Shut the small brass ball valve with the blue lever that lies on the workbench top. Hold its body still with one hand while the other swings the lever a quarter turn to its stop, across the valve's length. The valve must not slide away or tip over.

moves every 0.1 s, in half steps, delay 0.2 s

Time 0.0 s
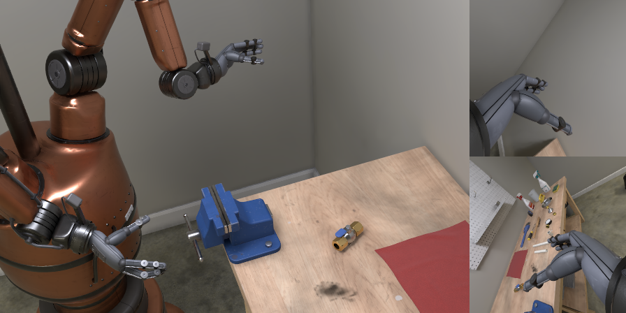C540 R438722457591512539530543415081t513490603i518589604m503590605r489590602e358639458 L494702585600504501501491400080t513510603i518411604m503411605r489410602e426633583

hold
Rm500499500
Ri498500500m500484499r500491501
Ri496500500m500463488r500464495
Ri496500500m501452468r502446473
Ri497500500m502463463r502455456
Rm502483472r502479460
Rr501496477
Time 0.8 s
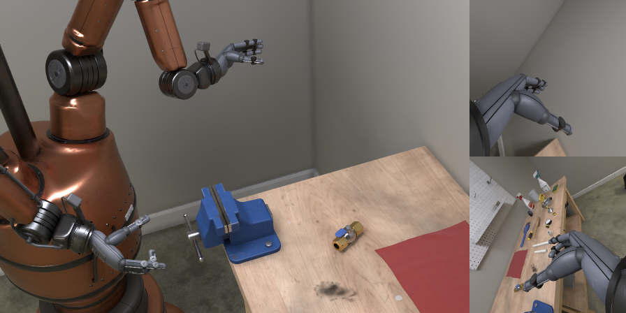C540 R438722457591512539530543415063t513490603i514589604m504541578r491537579e358639458 L494702585600504501501491400080t513510603i518411604m503411605r489410602e426633583

Rm500498494
Rt500501500i500499500m500500496r500500497 Lt500499500i500501500m500501500r500501500
R508498504498498501500t500511501i500489501 L505502496500506500500t500489501i500512501m500512500r500512500
R520498510496494501500t500514501i500487501 L511504489501514502500i500514501
R538498519493490501500t500515501i500485501 L522508480501524502500t500486501i500513501m500512500r500512500
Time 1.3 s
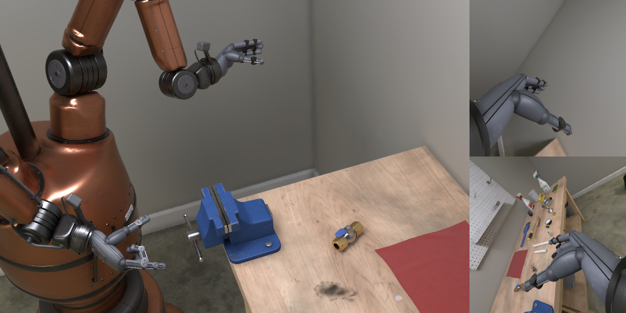C540 R438722457591512539530543415059t513490603i513588604m505536564r492534556e358639458 L494702585600504500501491400080t513509604i518412605m503411605r489411602e426633583

R554498527491488502500t500512500i500487500 L534512471503532500500t500494500i500499500m500503500r500506500
R563496532491486505500t500513500i500487500 L540516466503534500500t500486500i500506500m500504500r500506500
R566496532491484505500t500509500i500492500 L543516464502536503500t500496500i500503500m500505500r500505500
R566496532490484503500t500513499i500489499m500500498r500500499 L543514464502536503500i500503500
R563496532490486503500t500502500i500496500m500500499r501500500 L541514465503536500500t500496500i500501500m500501500
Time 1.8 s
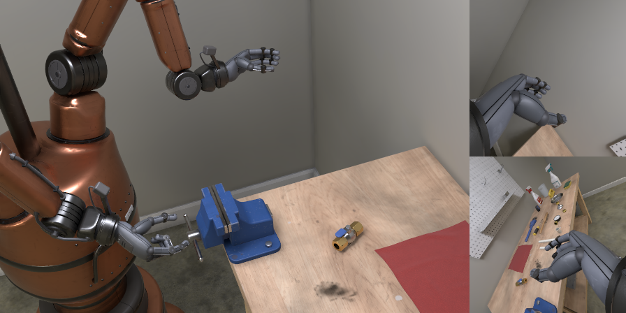C540 R453722465585518549540537416025t513513605i513565605m505537563r491534556e366641460 L503706575595506471471492405051t513490605i518428606m503425605r490427602e429635584

R564496534490486503500t500502500r501500500 L543514467503536500500t501480497i500510499m500504499
R566494532490486503500t501508498i501490498r500500499 L544514466502536503500t500501500i500502500m500502500
R566494532490486503500t502524493i503476492m500500498r500500498 L546514464502536503500
R565496531490486503500t500508499i500493499m500499500r499500500 L544514466501536502500i500496500
R565496531490486503500t499493502i498510502m500500501r500500501 L544514466503536500500
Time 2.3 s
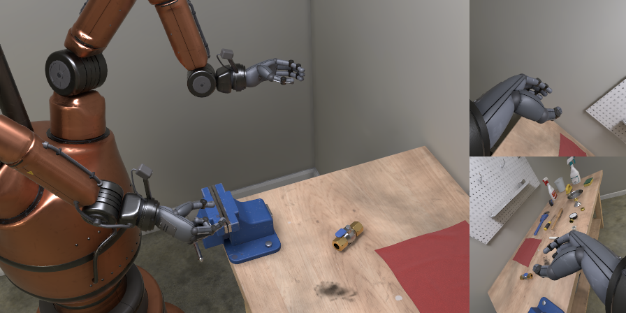C540 R471721474577526558551530419006t514525603i514550603m505537561r492534554e377644463 L515710565580508440441493420043t513486605i518431606m503430605r490429602e434639586

R564494534490486503500 L545514463504536502500
R564494534490486503500 L545512463502536503500
R565496531490486503500 L545512463501536502500
R565496531490484503500 L545514463503536500500
R566496532492486503500 L545514463504536502500
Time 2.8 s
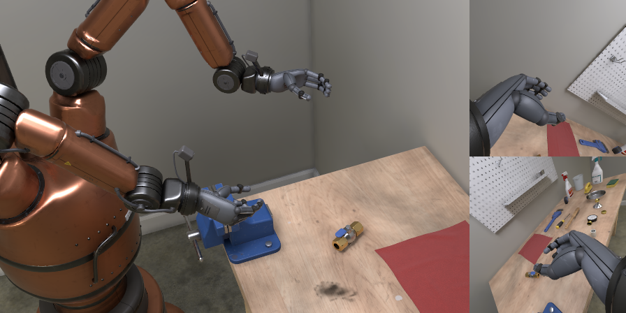C540 R489720484567535565561524424017t512519605i512560605m505537562r492534555e387648466 L527715554555511417417493444049t513492605i518430605m503430605r490429602e442646587

R564496534492486503500 L543514461502536503500
R564496534490486503500 L543514461501536502500
R566496532490486503500 L542516460503536500500e535552490
R566498532490486503500 L544516458504536502500
R565500531490486503500 L542516457504536502500
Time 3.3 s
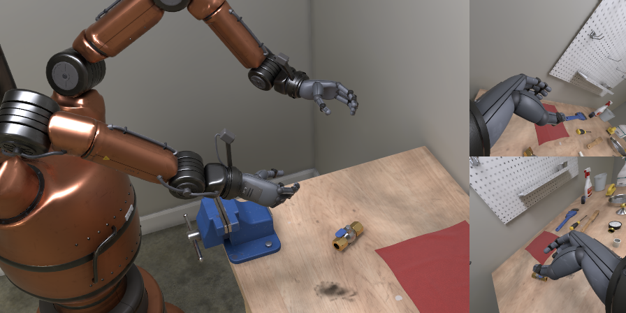C540 R508720493556543571571519432017t512518605i512560605m505537562r492534555e398657470 L539719543524513404403493475049t513492605i518430605m503430605r490429602e451658587

R564498534490484503500 L540516457503536500500
R563500532490484503500 L535516457501534502500
R559502527491486502500 L530516457502534503500
R547504522491488502500 L517514464504532502500
R532504515493490501500 L506508472503526500500
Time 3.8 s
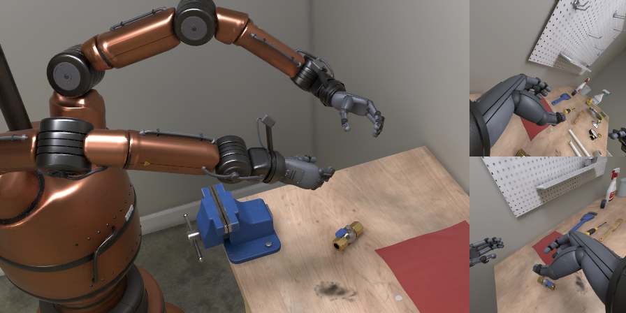C540 R525720502544551574579516441017t512518605i512560605m505537562r492534555e410675473 L548725530490516402401491509049t513492605i518430605m503430605r490429602e461680582

R515500509496494501500 L501502484500516500500
R504498502
R500498500
L500496500
hold
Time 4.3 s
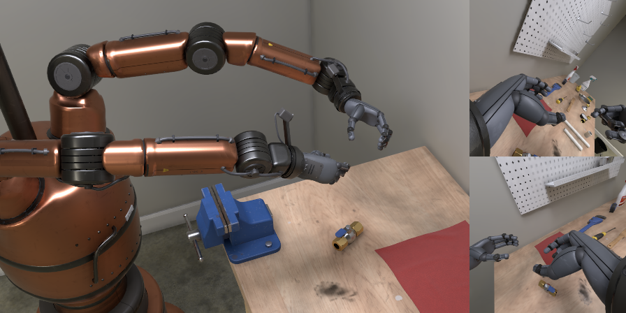C540 R529721504540555574582514445017t512518605i512560605m505537562r492534555e414682476 L549726527477517404403490522049t513492605i518430605m503430605r490429602e463692580

hold
hold
hold
R498498501
L498498501
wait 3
R499500498e498508494 L499502498
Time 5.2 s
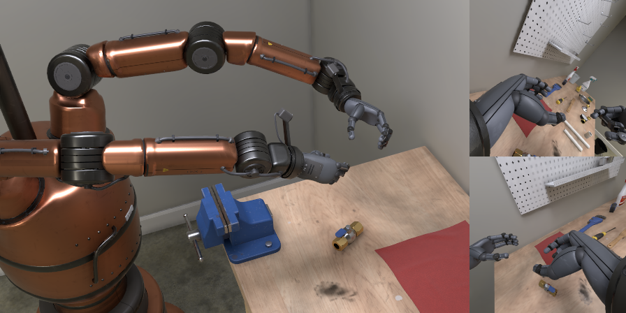C540 R529721504540555574582514445017t512518605i512560605m505537562r492534555e414682476 L549726527477516404403490522049t513492605i518430605m503430605r490429602e463692580

R499508498e498514494 L499510498e499510498
R498522501e500522497 L500520500e500522500
R498530501e500530500 L500528500e500532500
R500538500e500540500 L498538501e500540500
R500546500e500546500 L498546501e500546500
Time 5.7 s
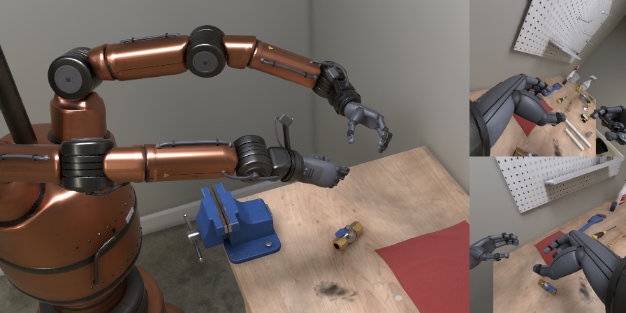C540 R529726504540555574582515445017t512518605i512560605m505537562r492534555e414687475 L549730527477516404403490522049t513492605i518430605m503430605r490429602e463697580

R500550500e502546499 L500550500e500550500
R499546498e500542497 L500546500e500546500
R500536500e499536498 L500536500e500538500
R498532501e500532500 L498532501e500534500
R498532501e500532500 L498532501e500534500
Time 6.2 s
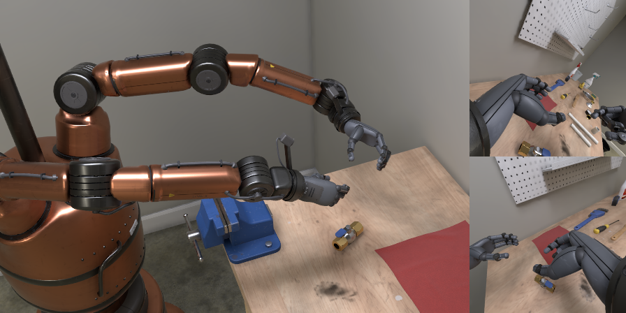C540 R529738504540555574582514445017t512518605i512560605m505537562r492534555e414697475 L549742527477516404403490522049t513492605i518430605m503430605r490429602e463707580

R500530500e500532500 L499530498e500532500
R499528498e500530500 L499528498e500530500
R499534498e500534500 L498532501e500536500
R498536501e500538500 L498536501e500538500
R500538500e500540500 L500538500e500540500
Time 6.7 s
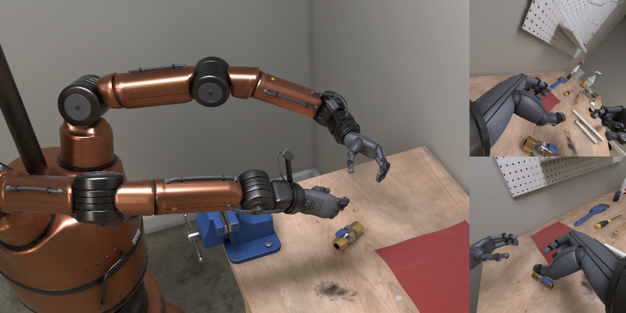C540 R529748504540555574582514445017t512518605i512560605m505537562r492534555e414708475 L549752527477516404403490522049t513492605i518430605m503430605r490429602e463718580

R500540500e500540500 L500540500e500542500
R500538500e500538500 L499538498e500540500
R498532501e499536498 L498534501e500536500
R498536501e499538498 L498536501e500540500
R500538500e500540500 L500538500e500540500
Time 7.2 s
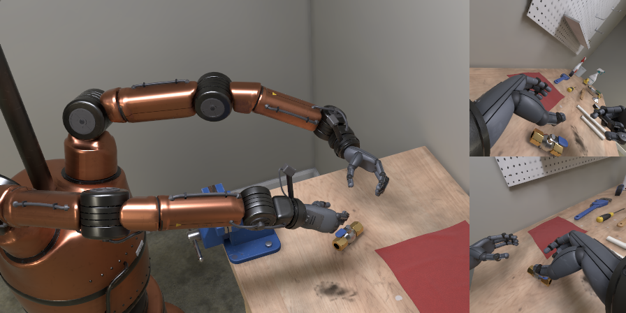C540 R529758504540555574582514445017t512518605i512560605m505537562r492534555e414719475 L549763527477516404403490522049t513492605i518430605m503430605r490429602e463729580

R500536500e500536500 L500536500e500538500
R499536498e500536500 L498534501e500536500
R498538501e500540500 L497536500e500538500
R500536500e500540500 L499538498e500540500
R500532500e500536500 L500534500e500538500
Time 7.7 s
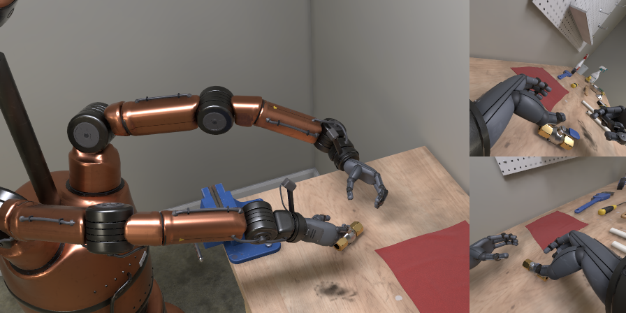C540 R529769504540555574582514445017t512518605i512560605m505537562r492534555e414730475 L549774527477516404403490522049t513492605i518430605m503430605r490429602e463739580

R500524500e497530500 L500524500e500530500
R498512501e497518500 L498512501e500516500
Re500506500
hold
hold
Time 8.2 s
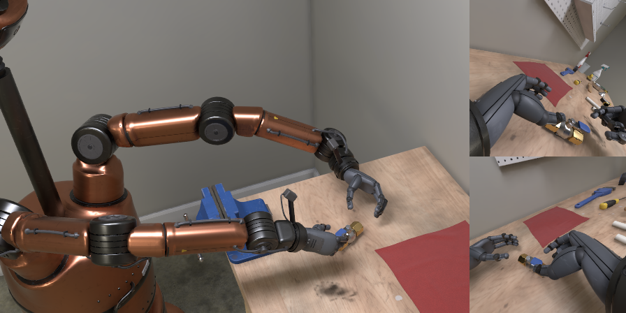C540 R529775504540555574582514445017t512518605i512560605m505537562r492534555e414736475 L549779527477516404403490522049t513492605i518430605m503430605r490429602e463746580

L500502500
hold
Rt502500500i500502500
Rt519507499i500510500m499499509r500499503
Rt538526491i502536494m498516533r499503522
Rt542543477i504549485m497557541r496533544
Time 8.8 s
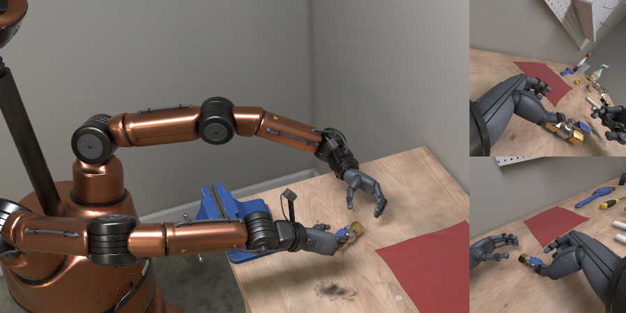C540 R529775504540555574582514445018t514518605i512561605m505537562r492534555e414736475 L549779527477516404403490522049t513492605i518430605m503430605r490429602e463746580

Rt525554465i507544480m499584519r494577531
Rt499549464i508527482m500578491r494584505
Rt489531476i506513489r497560483
Rt494511491i504505496m501512491
Rt496501501i502496504m500490508r500502498
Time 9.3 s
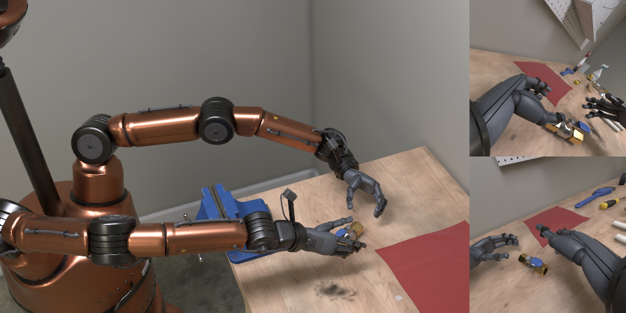C540 R529775504540555574582514445027t556578569i520616586m503620594r486609593e414736475 L549780527477516404403490522049t513492605i518430605m503430605r490429602e463746580

Rt494492510i502486512m500447518r502465518
Rt486487514i502481514m501415493r505423506
Rt480484512i502480513m501422458r506417468
Rt483490506m502457452r505445451
Rt489493503i500491504r502483461
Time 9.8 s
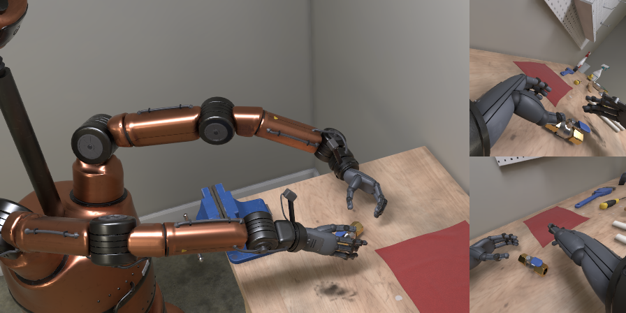C540 R529775504540555574582514445000t542576576i524604596m502557599r488566600e414736475 L549780527477516404403490522049t513492605i518430605m503430605r490429602e463746580

Rt496498499
Rt499497500m500500495r500500495
R497500500t500498501m500501496r500501496 L499500498t500497500i500501500m500501500r500503500
R494504502500496500500t500498501 L495504494t501485498i500508499m500504499
R491506505501494502500 L491508489t500495500i500503500m500501500r500503500
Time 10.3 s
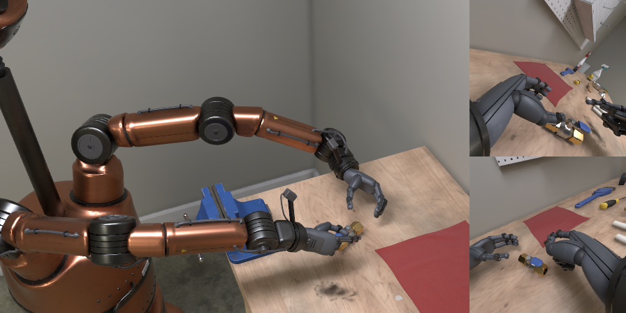C540 R529775504540555574582514445000t527567579i524592602m504533556r492531552e414736475 L549780527477516404403490522049t513492605i518430605m503430605r490429602e463746580

R488510504502492503500 L489510486t500501500i500501500m500501500
R485510507502490503500 L486512485500502500500
R485512507502488503500 L486512485
R484512505504488505500 L488512484
R485512507504490505500 L488512484
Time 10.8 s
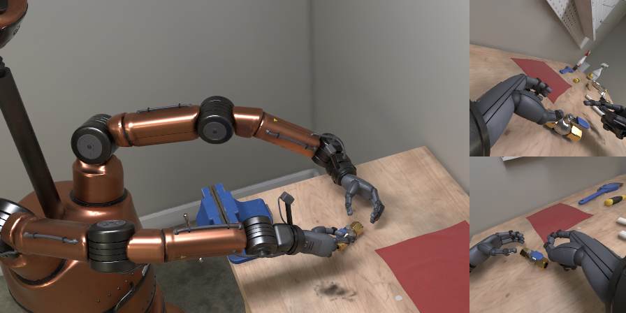C540 R526777506533554577586517451000t527565580i524592602m504534554r492532549e413740472 L546783523476516404403490522043t513488605i518433605m504432605r490432602e463744579

R485510507502490503500 L488512484
R486508508502490503500 L489510486
R491506507502490503500 L491506489t500495500i500505500m500505500r500505500
R494506505502492503500 L494504492
R497502502501494502500 L495502496t500499500i500501500m500502500
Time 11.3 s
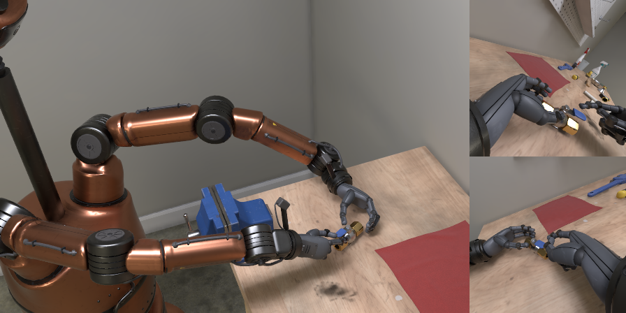C540 R522780508523553581589522460000t527565580i524592602m504534554r492532549e413743469 L543786519476517404403490522044t513489605i518433605m504432605r490432602e462742577

R498500501 L496500498t500491499i500505500m500502500
Lt500499500i500501500
Lt500491498i500506499m500503499
Lt500502500i500499500m500501500
Lt500503500
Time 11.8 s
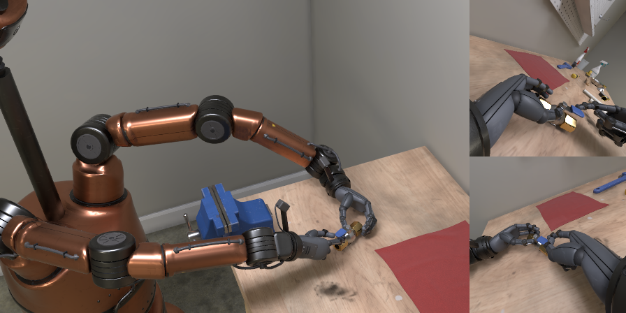C540 R521781508520553583590523464000t527565580i524592602m504534554r492532549e413745469 L542786518476516404403490522032t513482604i518439605m504437605r490437602e462742577

Lt500505501
R498498501
Lt500501500
R498498504 L499500498
R495498506 Lt500499500
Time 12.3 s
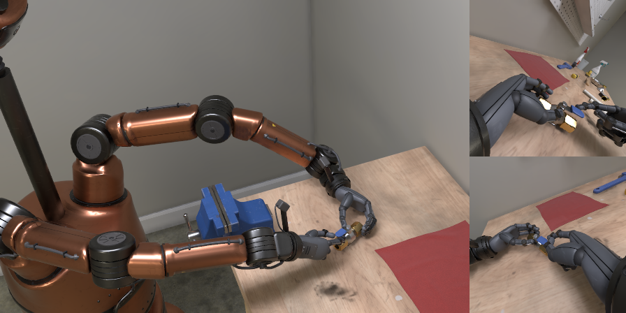C540 R521781509520553583590523464000t527565580i524592602m504534554r492532549e413745469 L542786518476517404403490522034t513485605i518438605m504437605r490437602e462742577

R495498506 L499498498500498500500
R494498505i500499501 L500498500
R494498505i500500501 L502500499500498500500t500498500i500501500r500502500
R494498505i500499501 Lt501490498i500506499m500503499r500507500
R495500506 L500500497500496500500t502480496i500511498m500505499
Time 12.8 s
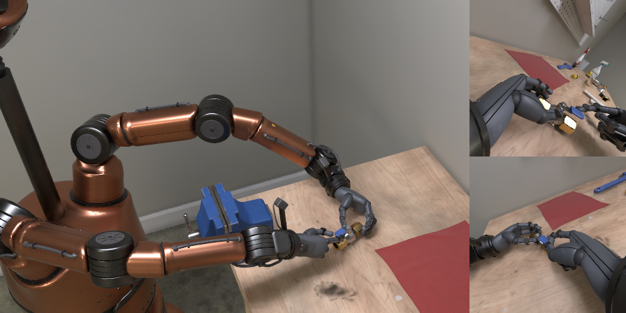C540 R520781510520553583590523464000t527565580i524593601m504534554r492532549e412743469 L542786518477517404403490522034t512484604i518438605m504437605r490437602e462741577

R495500506i500499500 Lt502475493i500513497m500507498r500504499
R495500506 Lt501479494i500507498m500504499r500505499
L502502499t500486497i500501500r500505499
Ri501495502 Lt499492498i500496501m500502500r501503499
Ri500491504 Lt499495499i500494502m500501500r501503499
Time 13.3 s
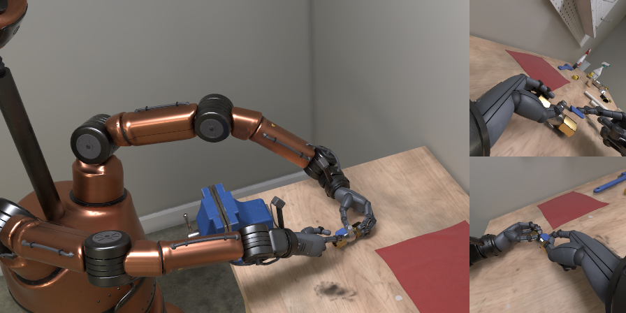C540 R519781511520553582590523463000t527565580i524599599m504534554r492532549e412742468 L542786518478516404403490520020t515478604i518450603m504441604r489437603e462741576

Ri500490504 Lt498497499i500495501
R496498505501498502500i500489504 L500502497501496502500t498499500i500495501m499500500r500502499
R495496509502498503500i501491504 L499502498501494502500m500499500r500501500
R494496512504500502500i501490504 L499504498502494499500t498498500
R494496515504500502500i501490504 L498504497502494499500t499498500
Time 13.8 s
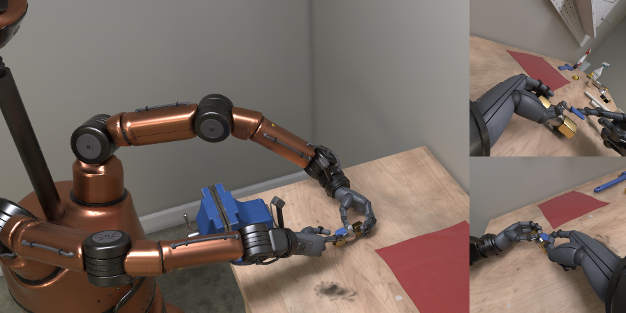C540 R519781511520553583590524463000t527565580i524596600m504534554r492532549e412741468 L543786518479516403402490519027t514482604i518443605m503441605r489438602e462740577

R491496515504500502500 L498504494500492500500i500499500
R492496516504498502500i501489504 L498504494500492500500t499495500
R494496518505498504500 L498504494501492502500t499489499i500502500m500502500r500503499
R492496519504498505500i501488504 L499504493503492500500t500487499i500503500m500503500
R490498520502498503500i500487504 L498504491502492499500
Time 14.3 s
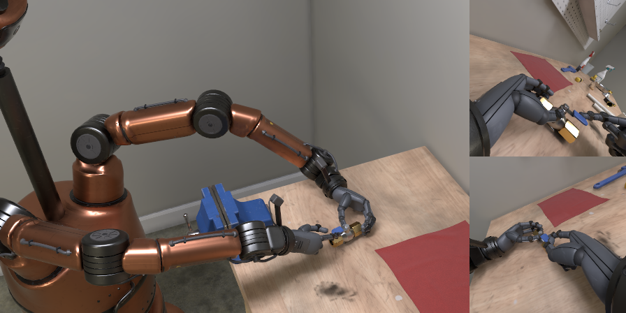C540 R518780512520550584589527462000t527565580i524596601m504534554r492532549e411740467 L542787519484516403402490514034t513487605i518441605m504439605r489436603e461737577

R492500519504498505500i498487504 L498504491500492500500t500487498
R490500520505498504500 L498504491500492500500t500486498i500501500r500503499
R489500521505498504500i497484505 L498504491503492500500t500484498i500501500
R490500520504496505500 L500504490501492502500t501482497i500502499
R494502518502496503500i497480506 L500504490t501481497i500502499m499504498r500503499
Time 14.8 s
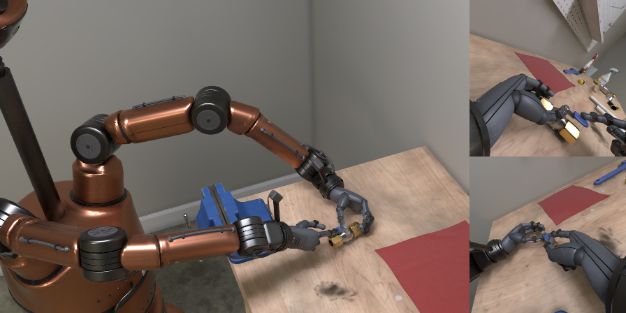C540 R516779515521548585587530462000t527565580i526599599m504534554r492532549e410737467 L542787519489516402401490509033t513487605i518445605m504440606r489435603e461734578

R495502516i497478507 Lt501480497i500502499
Ri497476507 Lt501479496i500502499
Ri497475507 Lt502478496m500506498
R495502514i496474507 L500504490t502477496i500502500
R499504508i496472507 L498502491t502476495i500502500m500507497
R501504502i496472507 L496500495t502477495m500507497
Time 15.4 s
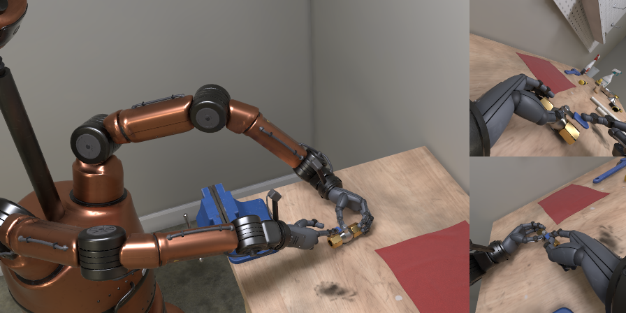C540 R516778515522547585587531461000t527565580i525599598m504534554r492532549e410737467 L542787519491516402401490508031t512487605i518448603m504438606r489434602e461734578

R505504496i496472507 L496500495t501484498i500497501m500505498
R505504494i496476505 L498498497t501496500i500489502m500500499r500502500
R507504492500498503500i496478504 Lt500501500i500486502m500498499r500501500
R507504492496500505500i497481502 L499498496500500500500t501503500i500487501m499495499r500498500
R505504496492504506500i497485501 L501498494500504500500i500492500m499496498
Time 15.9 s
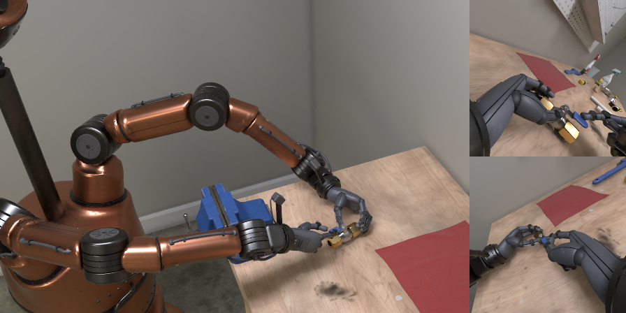C540 R518778512521547586587531462000t527565580i524585604m504534554r492532549e411740468 L541786519491516402401490507034t512487605i518443605m504437606r489434602e460732578

R508502497488510504500i500505500 L501498494500510500500t501503500i500494500m500495499r500496500
R507500499486512505500i502515498 L498498491500518500500i500497500m500497500
R507502502485512507500i502516498 L498498491502524499500t500502500
R508502504484514505500i502512498 L498500491502524499500
R506500505484514505500i501510497 L498500494500522500500t500497500i500501500m500501500r500502500
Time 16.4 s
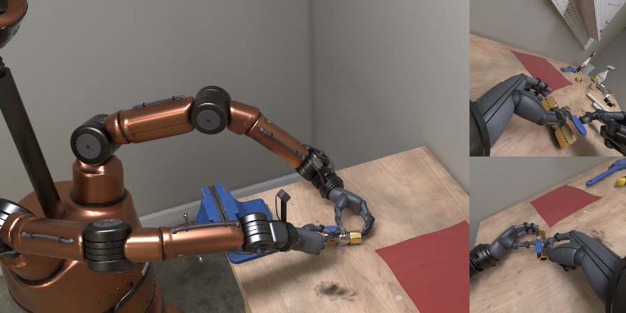C540 R520780511524556579582532453000t527565580i522580605m504534554r492532549e413734474 L540786517481516403402490518046t513490605i518431605m503430605r489430602e462738577

R503500508486512505500i501506498 L496500498500520500500t500490499i500505500m500502500
R502498506486512505500 L494500499500516500500t500499500i500501500r500505500
R502498506488510504500 L493498501t501488498i500507499m500504499r500505500
R501498504492506503500 L494498505500502500500t501484497i500509499m500506499r501503499
L495498504500502500500t501480496i500512498m500508499r501504499
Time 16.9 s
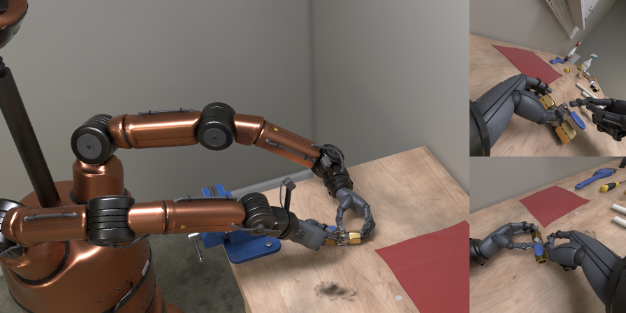C540 R522780512530568567574528439000t527565580i524592602m504534554r492532549e414727484 L539786516463517408407490535040t513485604i518434605m503431605r489433603e463748576

R500500500498502501500 L495500504i500509498m500508499
L496500505t500492498i500507499m500508499r500502500
Lt499514503i500495502m500504501r500503501
hold
hold
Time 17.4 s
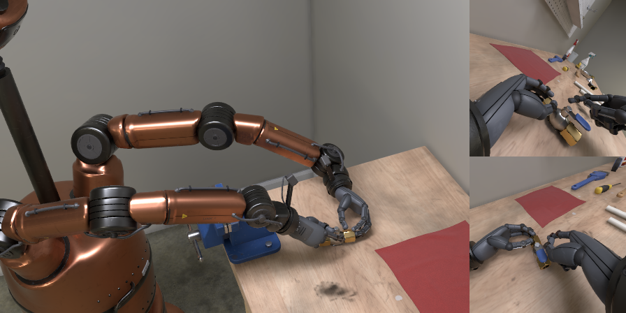C540 R522780512531570565572527436000t527565580i524592602m504534554r492532549e415726486 L538786518462517409407490536009t514466601i518447603m503440604r490437602e463747577

hold
hold
L501500502t500503500i500497500m500497500r499498500
L504500502t500505500i500495500m500494500r499495500
L504500499500502500500
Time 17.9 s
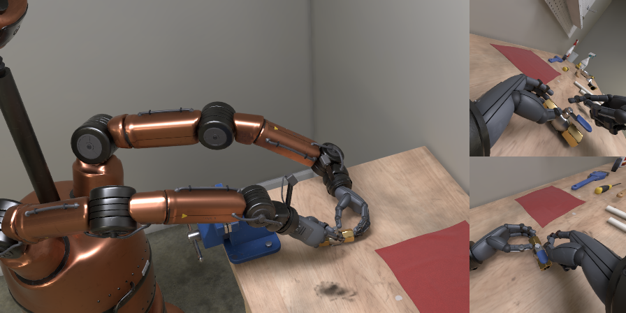C540 R522780512531570565572527436000t527565580i524592602m504534554r492532549e415726486 L538786518462517409407490536028t513481604i518440605m503440606r490439603e463747577

L503500498t500505501i500495500m500495500r500495499
L503498498500502500500
Lt500505500i500495500m500496500r500495500
L500500497
L499500496500502500500t500505500i500496500m500496500r500496500
